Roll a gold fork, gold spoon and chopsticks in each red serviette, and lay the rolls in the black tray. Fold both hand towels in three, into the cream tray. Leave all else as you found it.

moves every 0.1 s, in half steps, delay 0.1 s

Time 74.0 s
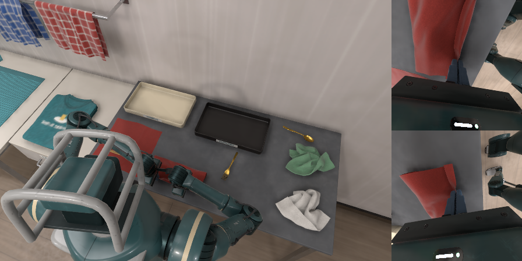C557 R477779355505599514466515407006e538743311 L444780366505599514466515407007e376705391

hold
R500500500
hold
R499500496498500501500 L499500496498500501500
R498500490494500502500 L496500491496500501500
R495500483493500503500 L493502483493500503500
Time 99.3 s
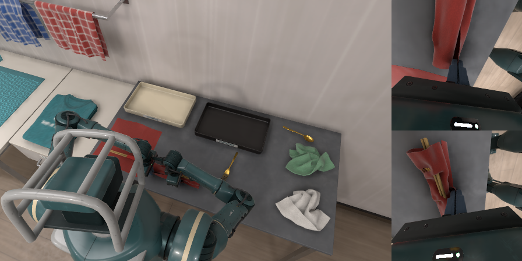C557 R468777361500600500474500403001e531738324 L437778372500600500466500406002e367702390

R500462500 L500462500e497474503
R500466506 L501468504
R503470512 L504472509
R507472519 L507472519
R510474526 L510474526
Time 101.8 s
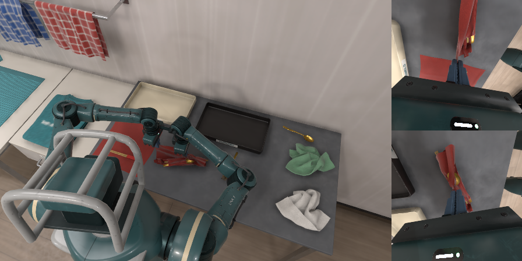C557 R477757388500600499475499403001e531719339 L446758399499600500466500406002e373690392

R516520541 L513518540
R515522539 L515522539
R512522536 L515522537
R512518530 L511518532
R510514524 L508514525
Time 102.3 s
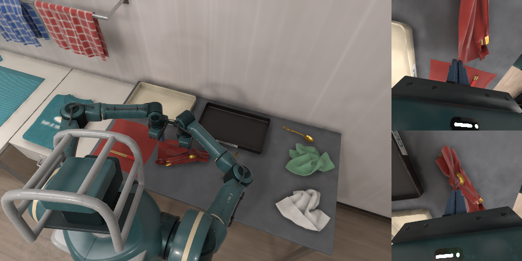C557 R481762397500600499475499403001e528718341 L449762408499600500466500406002e377693393

R506508515 L505508513
hold
L500500500
hold
hold
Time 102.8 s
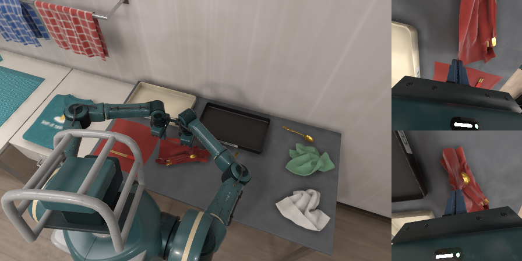C557 R482764401500600500475500403001e527718341 L450764411500600500466500406002e379694393

hold
hold
hold
hold
hold
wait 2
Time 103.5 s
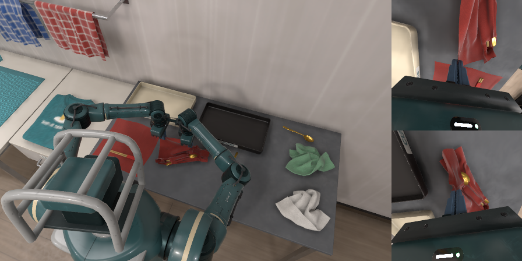C557 R482764401500600500474500403001e527718341 L450764411500600500466500406002e379694393

hold
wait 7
L500500500499500498518
hold
hold
hold
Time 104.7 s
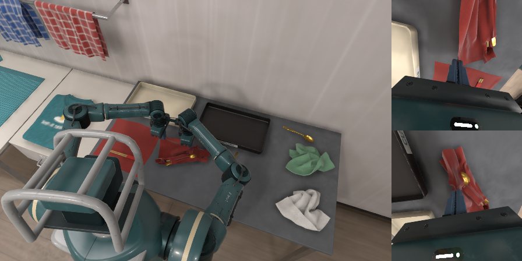C557 R482764401500600500474500403001e527718341 L450764412500600500466500406002e379694393

hold
hold
hold
hold
hold
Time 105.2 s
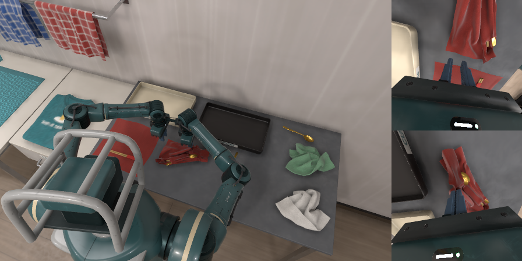C557 R482764401500600500474500403001e527718341 L450764411500600500466500406020e379694393

hold
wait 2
R500500500500492500500 L491492495500492500500
R500500500500486500500 L484484487500484500500
R500500500500482500500 L482482481500480500500
R500500500500482500500 L483486479498478501500
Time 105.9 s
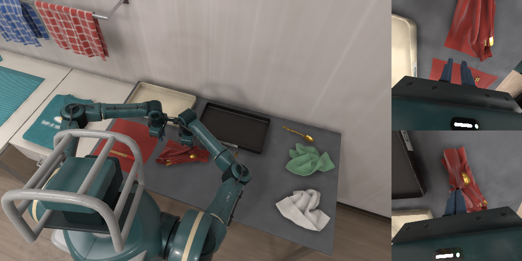C557 R482764401500600500481500402001e527718341 L448762410500600500473500404020e376694393

R500500500500480500500 L487496473498476501500e487490499
R502500499500480500500 L495504465500476500500
R504502499500480500500 L503512458500474500500
R504504500500478500500 L507518452500474500500
R504504500500478500500 L510520449500474500500
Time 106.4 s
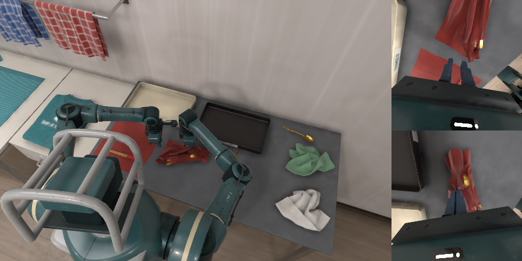C557 R483764401500600500503500400001e528717341 L447763399500600500499500400020e373693392

R506502500500478500500 L512522448498472501500
R506502500500478500500 L513522450498472501500
R506504500500480500500 L512520454500474500500
R506504500500482500500 L511518461500476500500
R504502500500484500500 L509514468500480500500
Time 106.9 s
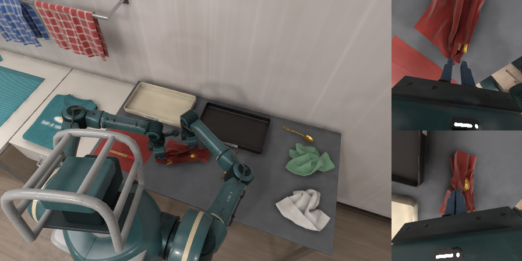C557 R484765401500600500520500402001e529716341 L450768387500600500522500402020e376696392

R503500501 L504506483500488500500
L500502496
hold
hold
hold
R500500500500498500500
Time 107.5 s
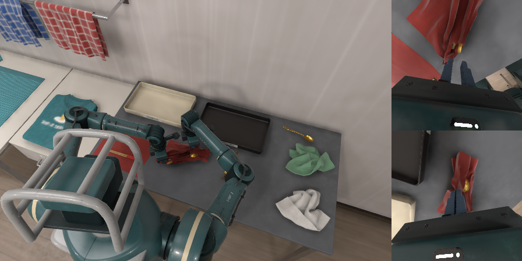C557 R484765401500600500525500403001e530716341 L451769384500600500529500404020e378698392

hold
hold
hold
hold
hold
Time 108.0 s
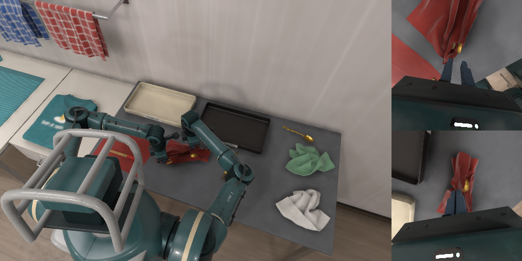C557 R484765401500600500526500404001e530716341 L451769384500600500529500404020e378698392

hold
hold
hold
hold
hold
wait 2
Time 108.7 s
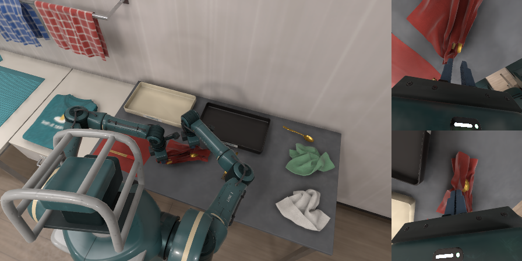C557 R484765401500600500526500404001e530716341 L451769384500600500529500404020e378698392

hold
hold
hold
hold
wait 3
L491500506500514500509
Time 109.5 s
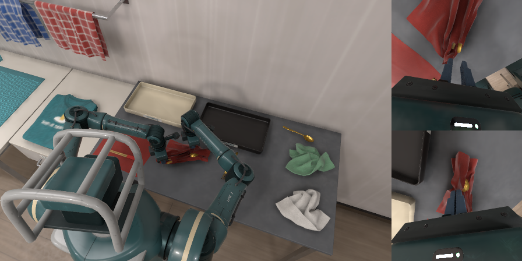C557 R484765401500600500526500404001e530716341 L451769384500600500529500404020e378698392

L481500512500528500518
L474502517500534500500e476490499
L475502518500532500522e476486499
L481500516500526500500
L485502510500518500500
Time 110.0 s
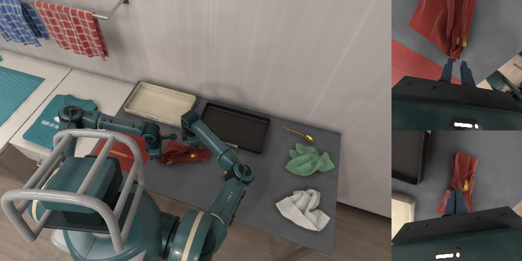C557 R484765401500600500526500404001e530716341 L446770388500600500504500400024e373696392

L491510506
L497520503500502500500
L500528500
L502532499
L502532499
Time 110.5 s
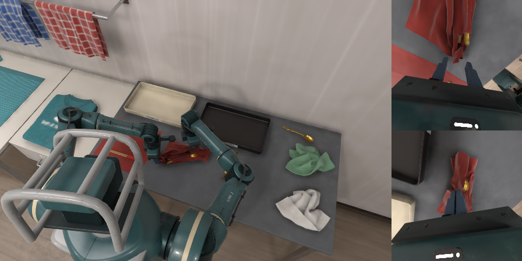C557 R484765401500600500526500404001e530716341 L444775389500600500498500400042e371698391

L500526500
L498514501
hold
L500500500
hold
L500500500501500502494
